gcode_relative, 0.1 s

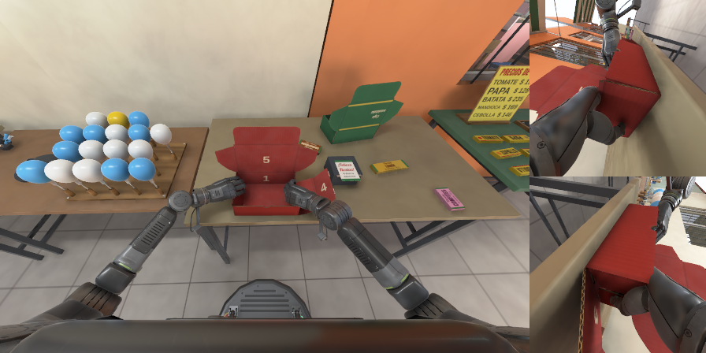R 482 -120 43, 85 -8 -52, 10 100 0, 0, tips 16 41 124, 21 52 126, 5 53 125, -12 53 122, -27 50 108. L 480 112 40, 66 -30 -69, 0 92 -40, 20, tips 15 -34 122, 21 -69 125, 3 -70 125, -13 -71 121, -27 -72 109. Base. Head 0 50. Camera 74 0 633, 63 0 -78, 0 -100 0

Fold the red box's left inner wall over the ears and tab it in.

T2 G91 G1 X0.1 Y0.3 Z-1.7 A1.3 B-0.1 C0.1 S2.7
T2 M100 (thumb) 0.0 -1.3 0.0
T2 M100 (index) 0.0 1.3 -0.2
T2 M100 (middle) 0.8 1.2 0.3
